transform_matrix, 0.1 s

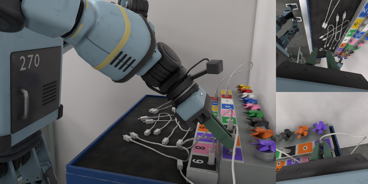R 639 -208 89, 71 -4 -71, -6 -100 1, 11. L 361 208 206, 17 -48 -86, 94 -17 29, 30. Base. Camera 575 -730 310, -22 94 -24, 97 23 0
right matrix: 0.706 -0.056 0.706 0.639 -0.035 -0.998 -0.044 -0.208 0.708 0.006 -0.706 0.089; gripper: 0.011
left matrix: 0.283 0.943 0.175 0.361 0.862 -0.170 -0.478 0.208 -0.421 0.286 -0.861 0.206; gripper: 0.030
base: 0.000 0.000 0.000

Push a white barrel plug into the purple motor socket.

right matrix: 0.713 -0.056 0.699 0.639 -0.035 -0.998 -0.044 -0.209 0.700 0.007 -0.714 0.077; gripper: 0.000
left matrix: 0.283 0.943 0.175 0.362 0.862 -0.170 -0.478 0.208 -0.421 0.286 -0.861 0.205
